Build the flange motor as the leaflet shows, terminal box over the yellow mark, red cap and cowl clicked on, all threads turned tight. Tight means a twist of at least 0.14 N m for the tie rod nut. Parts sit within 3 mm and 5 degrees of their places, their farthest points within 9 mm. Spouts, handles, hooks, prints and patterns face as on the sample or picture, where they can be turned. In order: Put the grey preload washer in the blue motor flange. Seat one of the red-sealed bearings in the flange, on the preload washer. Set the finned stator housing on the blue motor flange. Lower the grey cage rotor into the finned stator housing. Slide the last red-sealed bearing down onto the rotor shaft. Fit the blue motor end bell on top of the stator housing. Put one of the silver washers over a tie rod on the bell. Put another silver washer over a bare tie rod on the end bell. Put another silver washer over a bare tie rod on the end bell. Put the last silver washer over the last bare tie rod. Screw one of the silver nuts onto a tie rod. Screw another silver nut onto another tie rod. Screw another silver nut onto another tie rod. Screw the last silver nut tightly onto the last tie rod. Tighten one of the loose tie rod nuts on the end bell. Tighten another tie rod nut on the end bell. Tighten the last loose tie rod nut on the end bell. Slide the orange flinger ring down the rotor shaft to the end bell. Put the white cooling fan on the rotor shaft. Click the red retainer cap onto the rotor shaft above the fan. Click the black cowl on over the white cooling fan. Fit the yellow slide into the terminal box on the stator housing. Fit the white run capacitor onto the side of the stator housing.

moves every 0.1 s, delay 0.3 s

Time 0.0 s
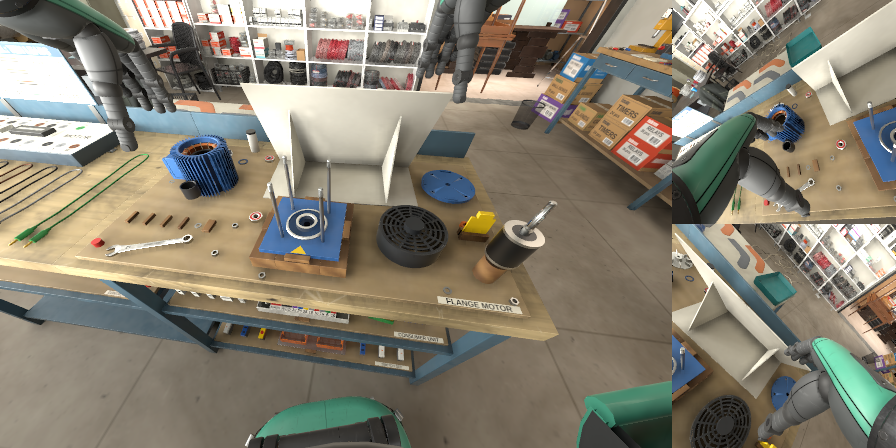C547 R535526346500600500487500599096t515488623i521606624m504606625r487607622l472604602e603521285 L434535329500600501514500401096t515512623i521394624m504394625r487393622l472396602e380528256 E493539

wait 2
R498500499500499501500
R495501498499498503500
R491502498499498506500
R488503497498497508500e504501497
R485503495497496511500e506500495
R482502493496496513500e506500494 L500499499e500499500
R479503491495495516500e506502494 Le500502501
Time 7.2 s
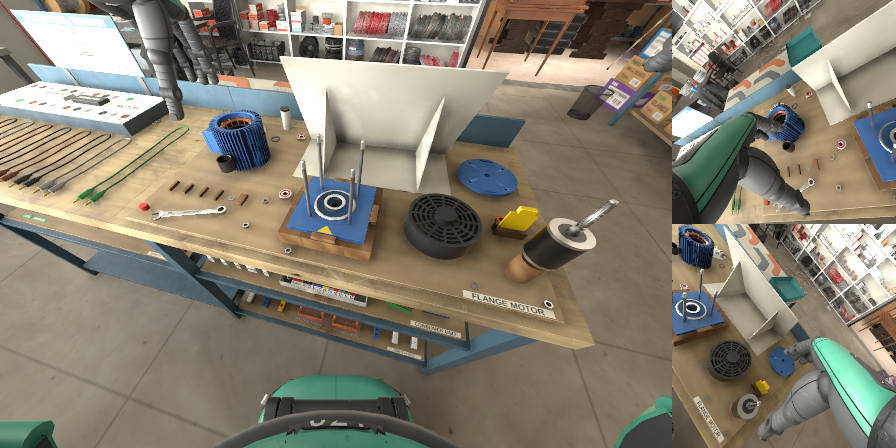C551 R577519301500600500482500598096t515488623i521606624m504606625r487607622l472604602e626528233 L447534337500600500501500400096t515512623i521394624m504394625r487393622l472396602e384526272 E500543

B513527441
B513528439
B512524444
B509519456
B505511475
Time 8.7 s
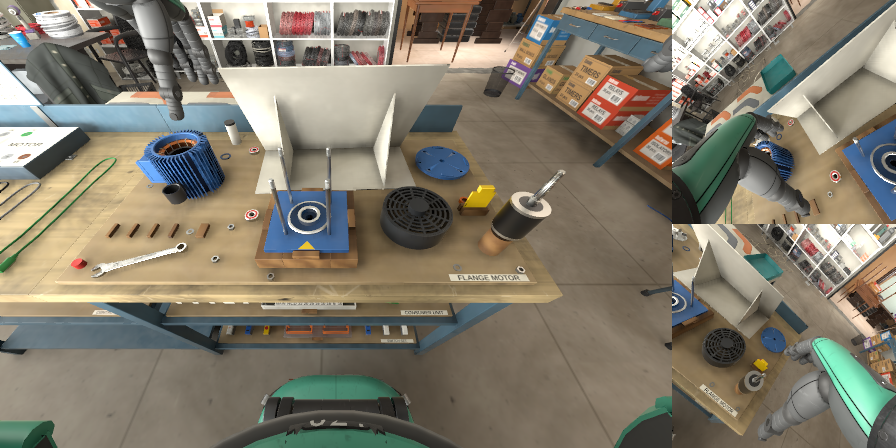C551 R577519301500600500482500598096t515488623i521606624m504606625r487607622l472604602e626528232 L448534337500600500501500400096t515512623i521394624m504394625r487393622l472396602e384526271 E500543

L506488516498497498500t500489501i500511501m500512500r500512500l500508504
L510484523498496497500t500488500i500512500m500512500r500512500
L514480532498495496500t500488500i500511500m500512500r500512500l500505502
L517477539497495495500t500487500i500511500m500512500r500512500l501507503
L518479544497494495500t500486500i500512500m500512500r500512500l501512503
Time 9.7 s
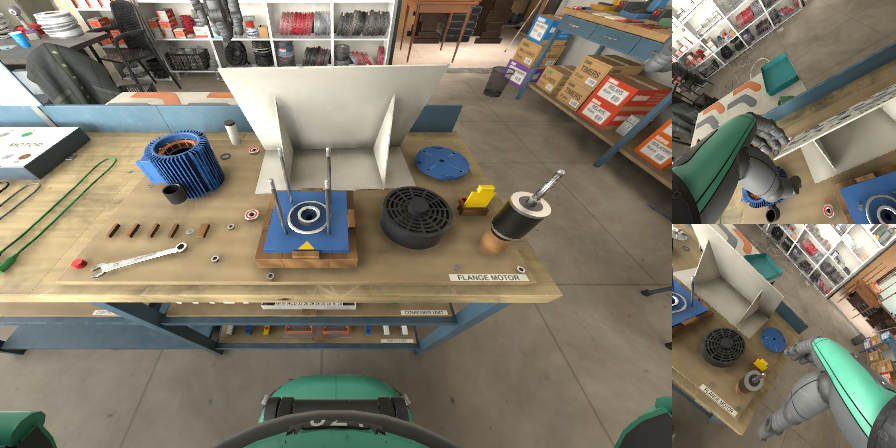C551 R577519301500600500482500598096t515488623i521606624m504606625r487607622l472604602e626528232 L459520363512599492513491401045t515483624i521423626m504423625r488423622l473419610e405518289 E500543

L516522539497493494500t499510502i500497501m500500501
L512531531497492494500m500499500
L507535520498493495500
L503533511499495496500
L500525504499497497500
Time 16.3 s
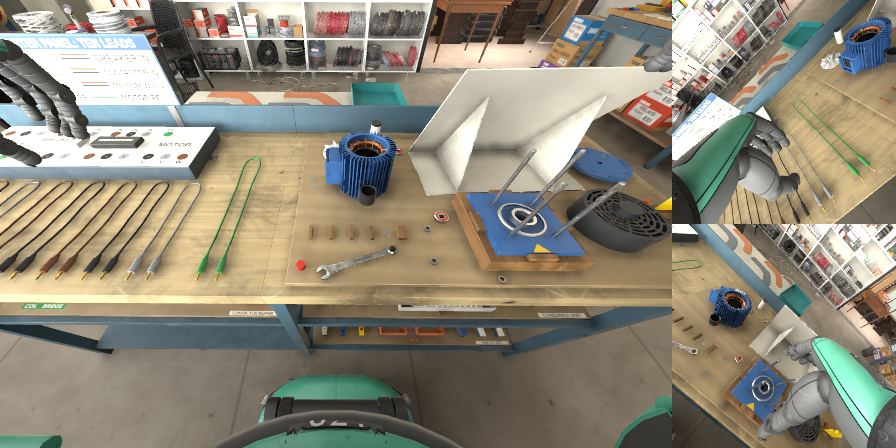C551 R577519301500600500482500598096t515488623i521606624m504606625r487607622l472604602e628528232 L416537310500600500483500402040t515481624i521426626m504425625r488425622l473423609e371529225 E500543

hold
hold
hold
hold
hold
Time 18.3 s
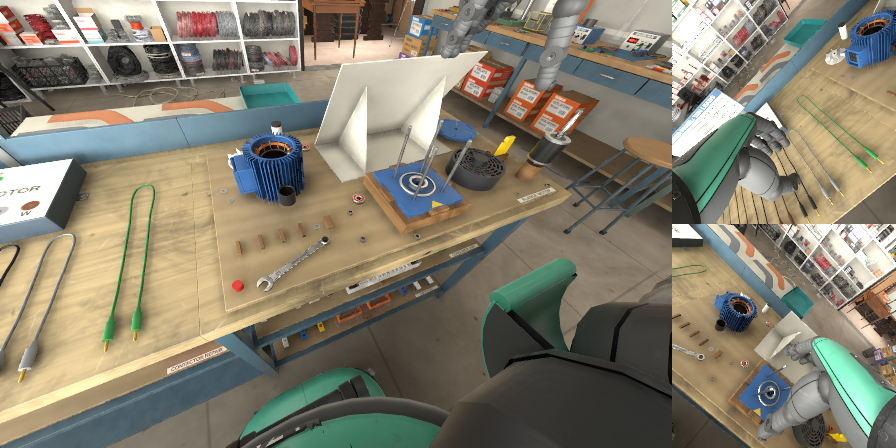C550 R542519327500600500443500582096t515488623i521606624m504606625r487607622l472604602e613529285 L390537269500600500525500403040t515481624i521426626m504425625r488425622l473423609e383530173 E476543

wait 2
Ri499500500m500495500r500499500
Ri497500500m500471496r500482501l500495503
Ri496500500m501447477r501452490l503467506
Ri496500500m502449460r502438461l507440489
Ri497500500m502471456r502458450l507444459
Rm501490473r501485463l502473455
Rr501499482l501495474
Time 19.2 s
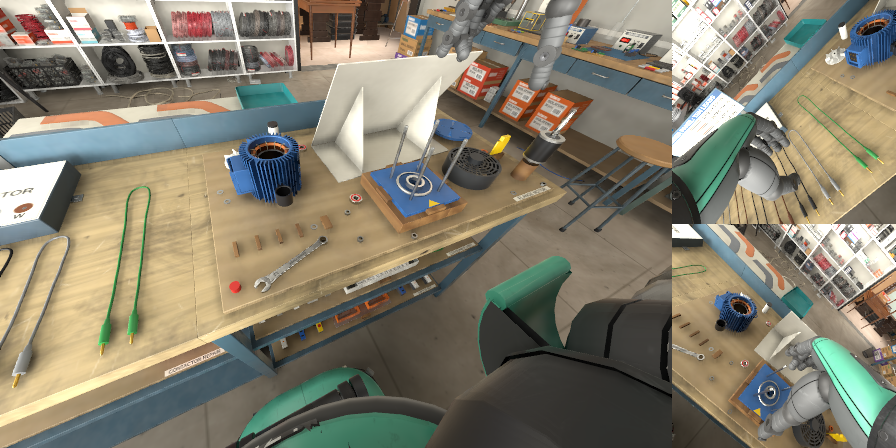C550 R541519327500600500443500582086t515488623i518605624m504573619r488583621l473593608e613529285 L390537269500600500525500403040t515481624i521426626m504425625r488425622l473423609e383530172 E475543

Rm500499497l500501493
Rt500502501i500498501r500500495l501501495
R496502501t500507501i500493501
R490504502500499500500t500512501i500488501
R480508505500498500500t500514501i500487497
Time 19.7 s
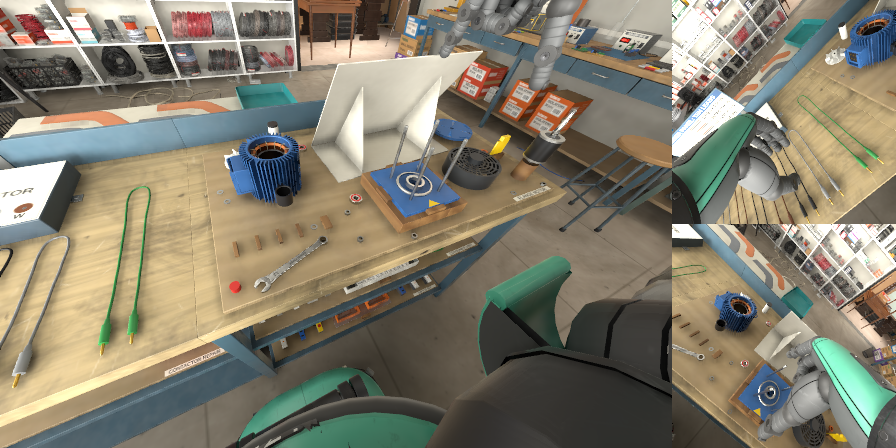C550 R541519327500600500443500582071t515488623i515604624m506543575r490540569l478538564e613529285 L390537269500600500525500403040t515481624i521426626m504425625r488425622l473423609e383530172 E475543

R471512508500498500500i500489491
R462517512500497500500i500488484
R456521515500497500500t500501497i501489486
R454523519500497500500t500505493i501491492
R455523523501496501500t500510485i500497498
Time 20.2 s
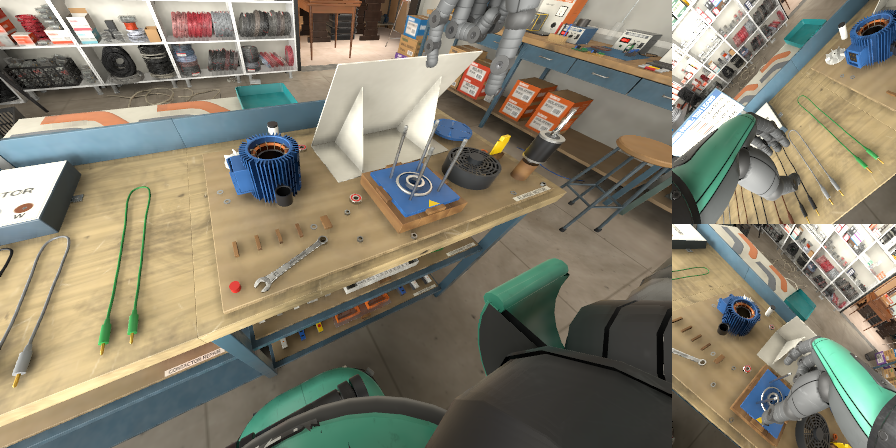C550 R534522329500600500441500581046t515504626i516586622m506543574r490540566l479540559e611527289 L390537269500600500525500403040t515481624i521426626m504425625r488425622l473423609e383530172 E475543

R458524527501496501500t500510484i500498499
R460524530500496501500t501509489e476499524
R463524534500496500500t500504502i501492497m500500499e475498523
R465524536501496500500t500498501i500499500m500501500
R466525538501497501500t500501498i500499500
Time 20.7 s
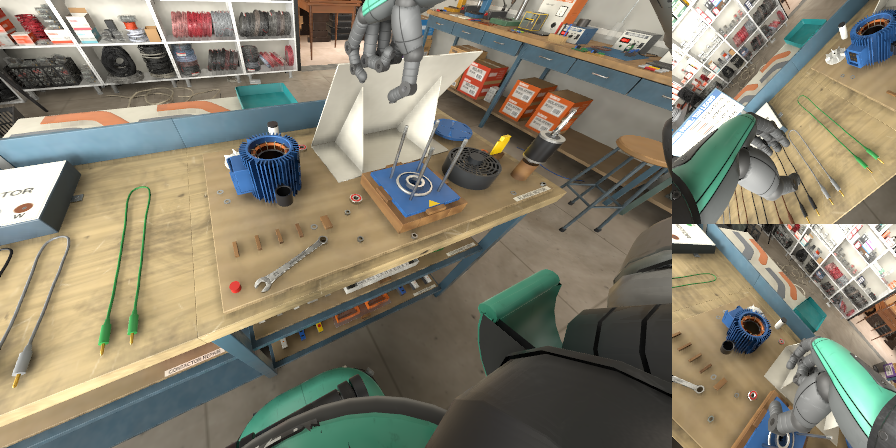C550 R508536341500600499436501576028t516516609i516574608m506543574r490540566l479540559e597525305 L390537269500600500525500403040t515481624i521426626m504425625r488425622l473423609e383530172 E475543

R467524539501497501500t500512494i501492497m500500498r500500498l500500499
R468524539501497501500t502522492i504482491m500500497r500500497l500500497
R468524539501497501500t500497499i499505501m500500501r500500501l500500501
R468524539501496500500t500493502i498510505m500500502l500500501e466506515
R468524539501496500500t499489502i497513505e462504514
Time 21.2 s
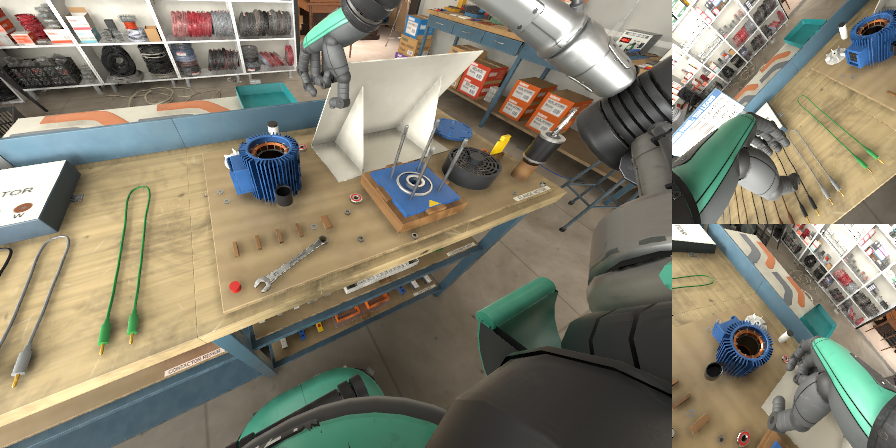C550 R492547358500600499431501572020t516521607i517569606m506544574r490540565l479540559e585526314 L390537269500600500525500403040t515481624i521426626m504425625r488425622l473423609e383530172 E475543

R468524540501497501500e460506512
R468524540501497501500e458507509
R469524538502497500500
R470522537502497500500
R475522531501497501500
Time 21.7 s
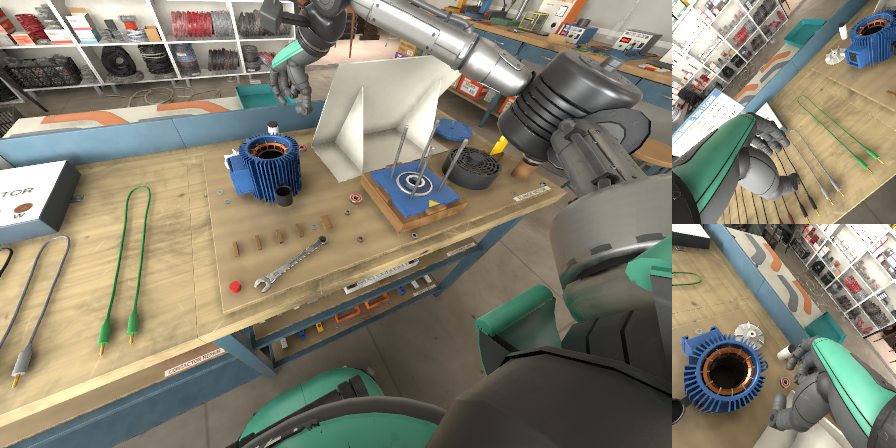C550 R474560378500600499426501567022t516521606i517573607m506544574r490540566l478540559e565529322 L390537269500600500525500403040t515481624i521426626m504425625r488425622l473423609e383530172 E475543

R482521522501498501500
R492518512
R498513506
R501508502
hold
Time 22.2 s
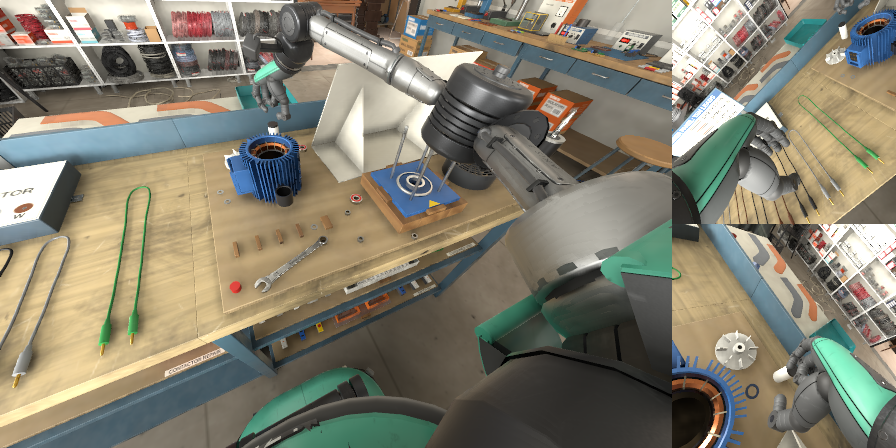C550 R460573394500600499422501563023t516520606i516573607m506544574r490540566l478540559e542534324 L390537269500600500525500403040t515481624i521426626m504425625r488425622l473423609e383530172 E475543

hold
hold
R500503500
R500509499500499500500
R500520499
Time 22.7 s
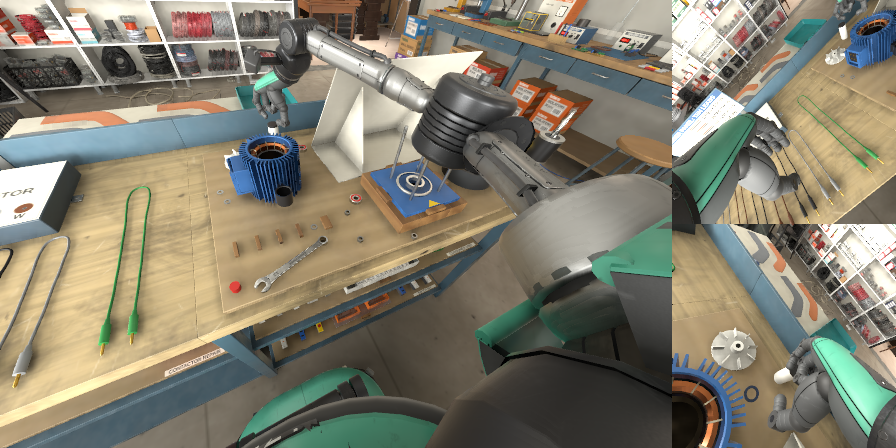C550 R459577396500600500423500563023t516520606i516573607m506544574r490540566l478540559e540535324 L390537269500600500525500403040t515481624i521426626m504425625r488425622l473423609e383530172 E475543

R500528499500498500500
R500532499
R500532499500499500500
R500531500
R500529500e498510499
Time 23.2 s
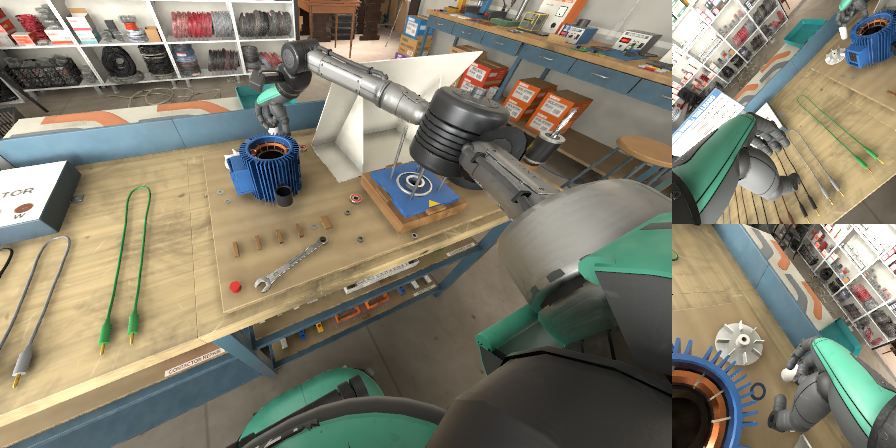C550 R459586396500600500421500562023t516520606i516573607m506544574r490540566l478540559e540539324 L390537269500600500525500403040t515481624i521426626m504425625r488425622l473423609e383530172 E475543

R500525500e498508499
R500520500e498507499
R500515500e498506498
R501511500
hold
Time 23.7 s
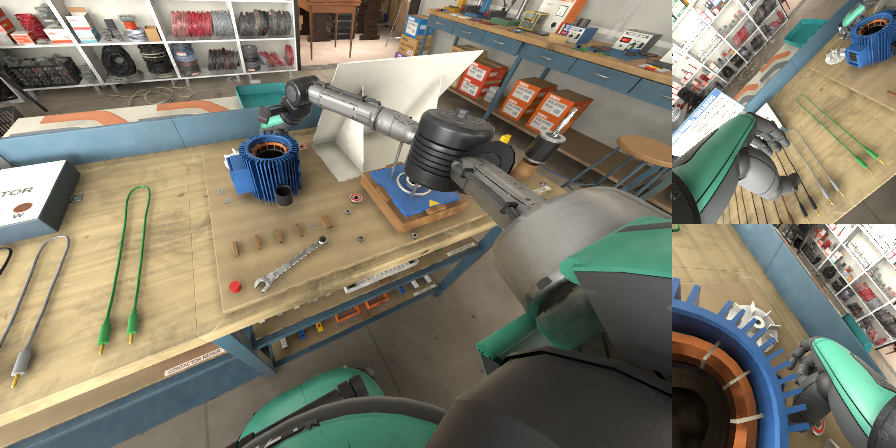C550 R459601395500600500421500561023t516520606i516573607m506544574r490540566l478540559e539545323 L390537269500600500525500403040t515481624i521426626m504425625r488425622l473423609e383530172 E475543

hold
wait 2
R500499500t500503501i500498501
Rt501505501i501496501
Rt501504500i501495500
Rt501503500i501495500
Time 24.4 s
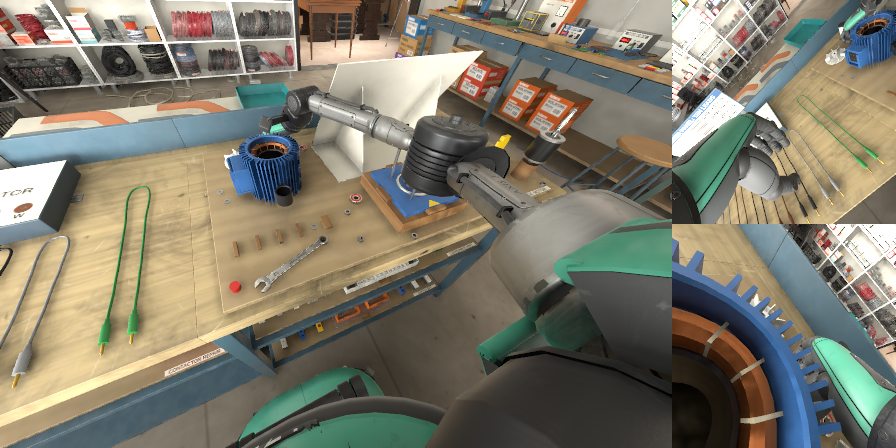C550 R459604396500600500421500561023t516521606i517573607m506544574r490540566l478540559e538547323 L390537269500600500525500403040t515481624i521426626m504425625r488425622l473423609e383530172 E475543

Ri500495500
Rt500502500i500495500
Rt500502499i500495500
Rt500500499i500498499
Rt500503498i501497498m500500497r500500497l501500498
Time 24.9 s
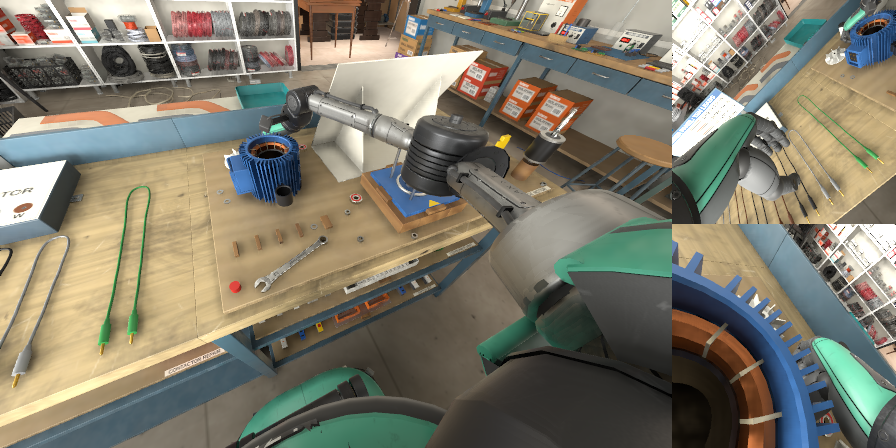C550 R459604396500600500421500561015t517525607i517567608m506544574r490540566l478540559e538547323 L390537269500600500525500403040t515481624i521426626m504425625r488425622l473423609e383530172 E475543

hold
Rt500504498i501495498m500500497r500500497l501500497
Rt500504499m500500497r500500497
Rm500500497l500500498
Rm500500497r500500497l500500498
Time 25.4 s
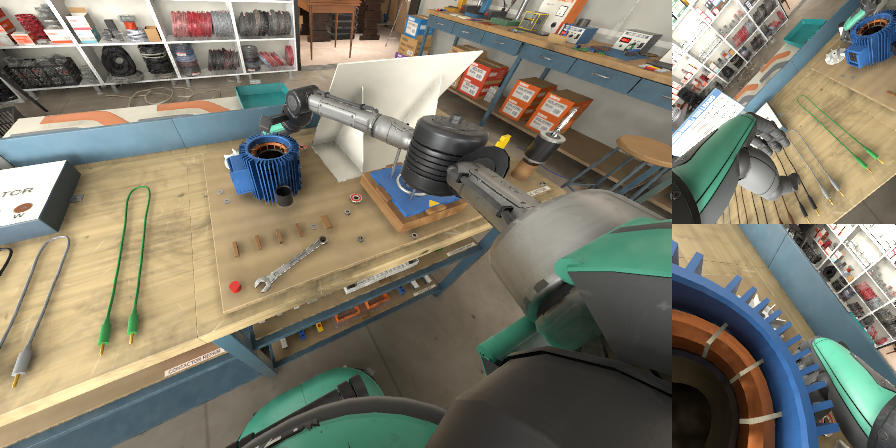C550 R459604396500600500421500561014t517526607i518567608m506544571r490540564l479540557e538547323 L390537269500600500525500403040t515481624i521426626m504425625r488425622l473423609e383530172 E475543

hold
R500499500m500500497r500501498l500501498
R500495500
R500488500
R500478500m500501499r500501499l500501499
R501470500
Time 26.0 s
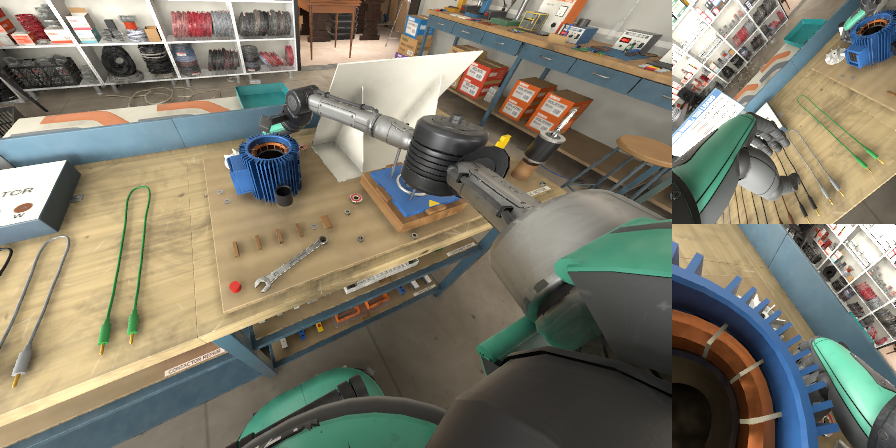C550 R459604396500600500421500561014t517526607i518566608m506544567r490540559l479540554e538547323 L390537269500600500525500403040t515481624i521426626m504425625r488425622l473423609e383530172 E475543

R501465499
R500463499
R501464497
R502465494
R505465487500501500500e517483502
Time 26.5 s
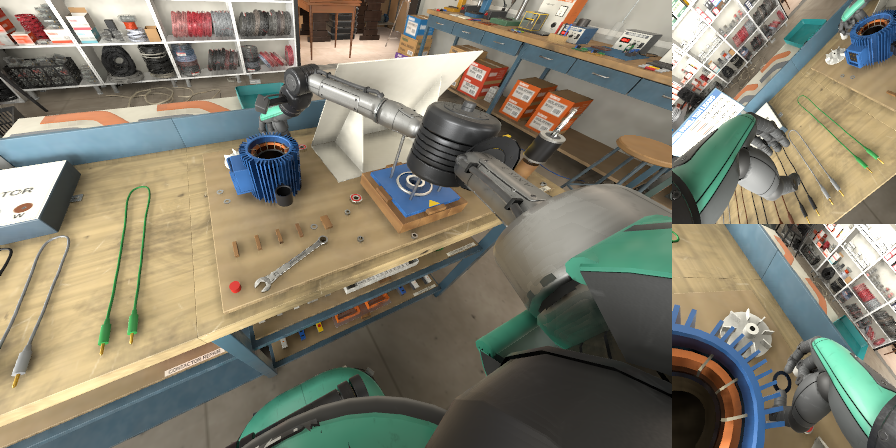C550 R459592396500600500421500561015t517526607i518566608m506545565r490542558l478541552e540542323 L390537269500600500525500403040t515481624i521426626m504425625r488425622l473423609e383530172 E475543

R508465480500503500500e525482501
R515466473500503500500
R521468469499503500500
R528471468499504500500
R532473469499505500500
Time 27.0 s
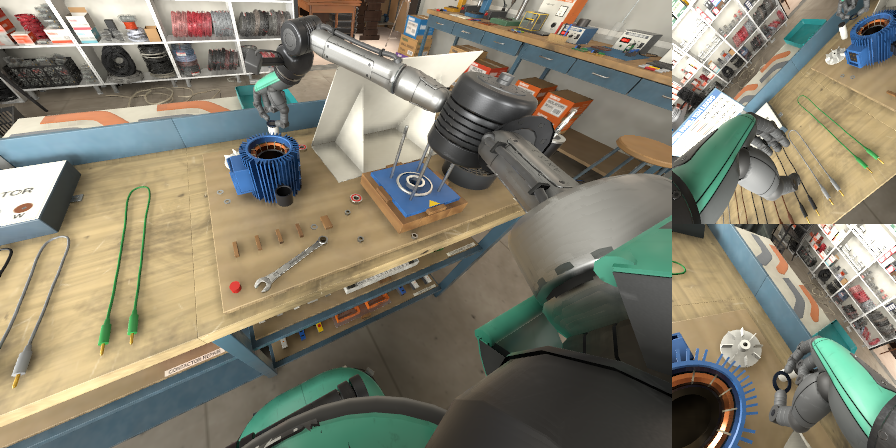C550 R461574390500600500422500563015t517526607i518566608m506545565r490542558l478542552e547534324 L390537269500600500525500403040t515481624i521426626m504425625r488425622l473423609e383530172 E475543

R537476470499505500500
R540478470499504499500e544492486
R543479470499504499500e543491483
R543481470499504500500
R544482471499504500500
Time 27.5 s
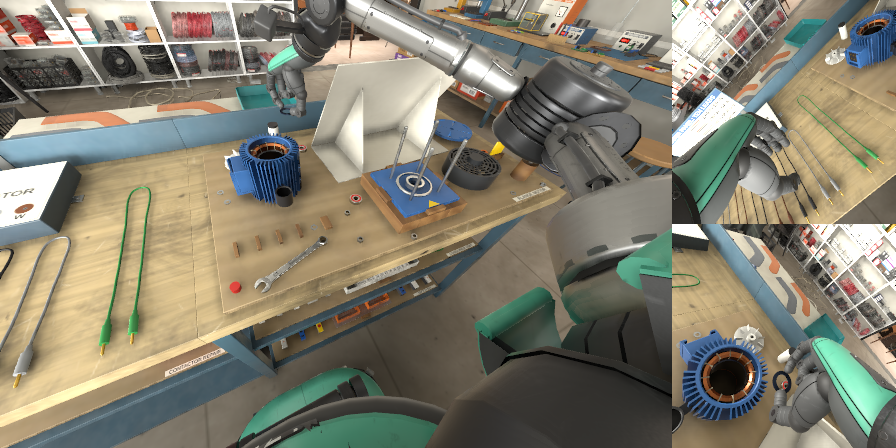C550 R476559375499600501427499569015t517526607i518566608m506545565r490542558l478542552e569530321 L390537269500600500525500403040t515481624i521426626m504425625r488425622l473423609e383530172 E475543

R545484472499504499500
R546484473499504499500
R547485473499504500500
R547486473499504500500
R547486473499504500500
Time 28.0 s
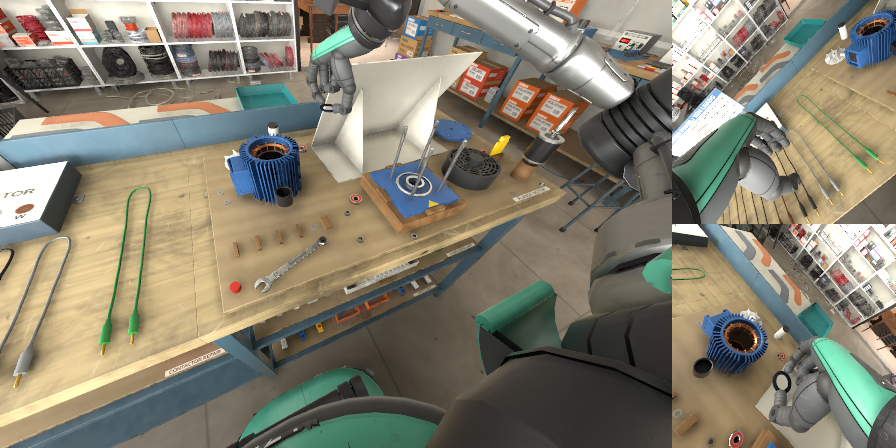C550 R499549359500600501433499574015t517526607i518566608m506545565r490542558l478542552e591528311 L390537269500600500525500403040t515481624i521426626m504425625r488425622l473423609e383530172 E475543

R547486473499504499500
R545486474499504499500
R540487478499504500500
R533489482499503500500
R523493487
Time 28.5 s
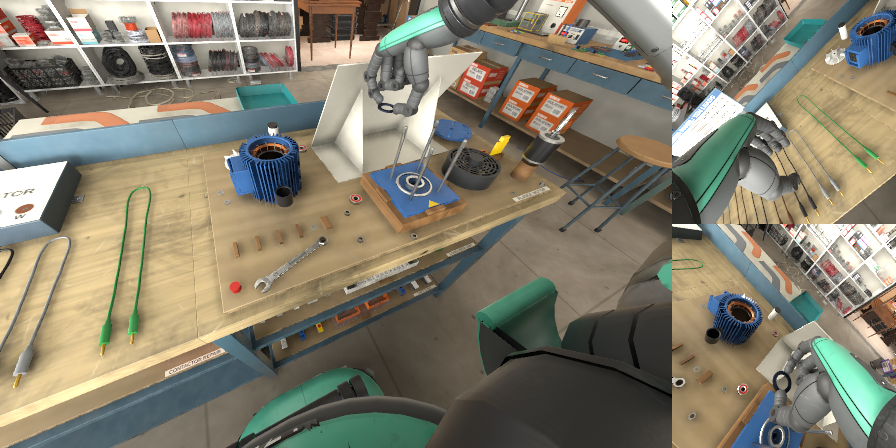C550 R525541344500600501440499580015t517526607i518566608m506545565r490542558l478542552e611530289 L390537269500600500525500403040t515481624i521426626m504425625r488425622l473423609e383530172 E475543

R514496492499501499500
R507498497
hold
hold
hold
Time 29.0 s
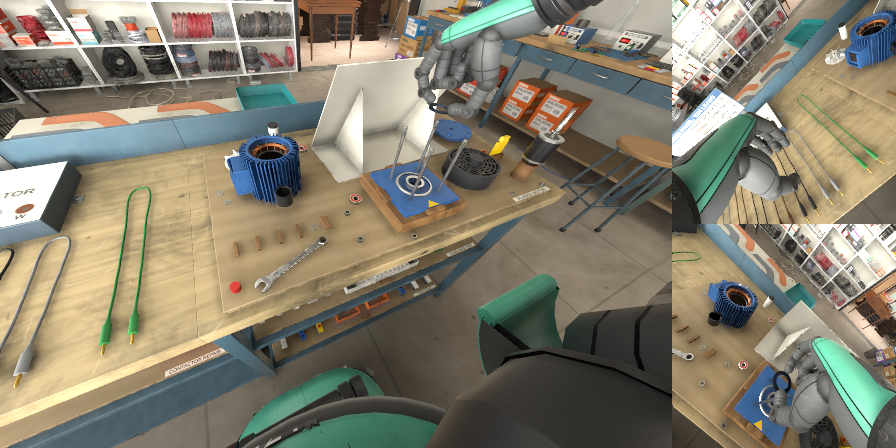C550 R539537337500600500443500582015t517526607i518566608m506545565r490542558l478542552e616532279 L390537269500600500525500403040t515481624i521426626m504425625r488425622l473423609e383530172 E475543

B501498499
B502492498
B503488498
hold
hold
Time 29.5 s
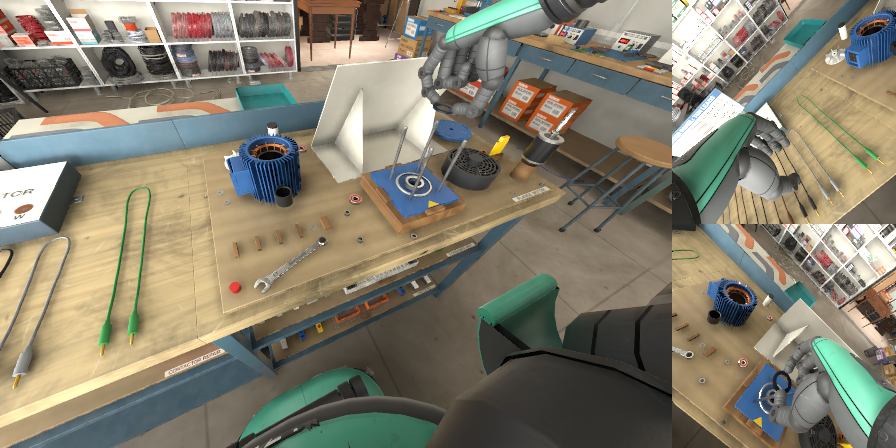C550 R539537337500600500443500582015t517526607i518566608m506545565r490542558l478542552e617532280 L390537269500600500525500403040t515481624i521426626m504425625r488425622l473423609e383530173 E475543

hold
hold
hold
hold
hold
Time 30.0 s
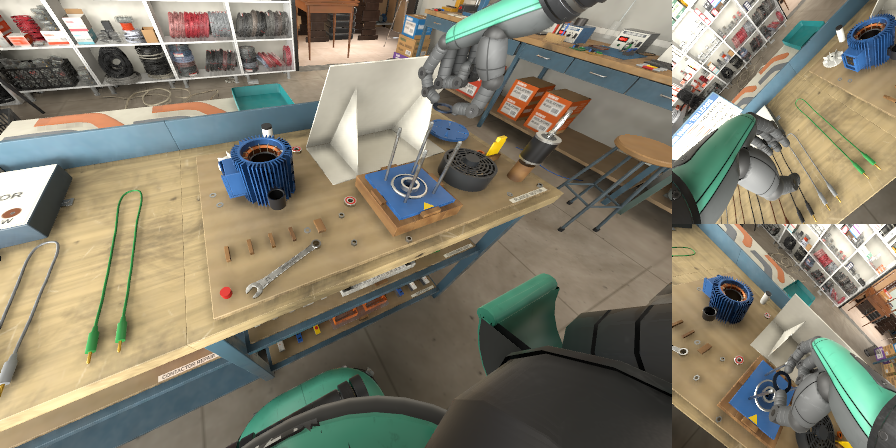C550 R539537337500600500443500582015t517526607i518566608m506545565r490542558l478542552e616532280 L390537269500600500525500403040t515481624i521426626m504425625r488425622l473423609e383530172 E475543

hold
Rt501504498r500501499
hold
hold
R502502503500496500500
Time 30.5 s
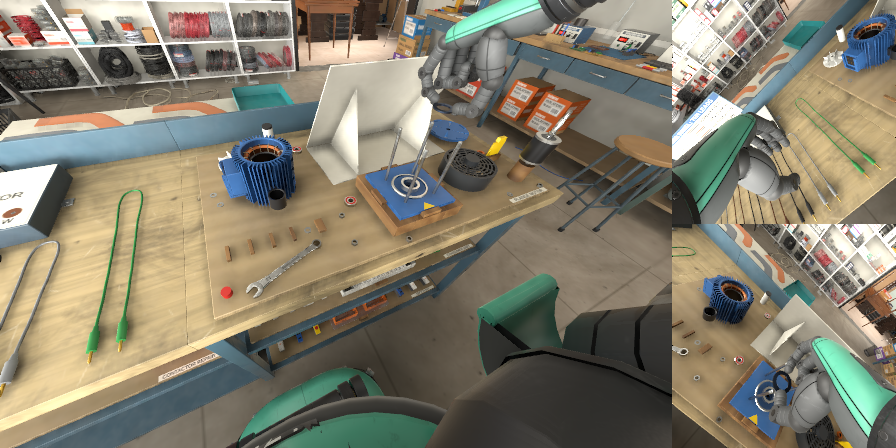C550 R539537337500600500443500582015t517526607i518566608m506545565r490542558l478542552e616532279 L390537269500600500525500403040t515481624i521426626m504425625r488425622l473423609e383530172 E475543

R503504506501490500500
R503506508502485500500
R503506509502482500500
R504507510502481499500
R505507511502481499500
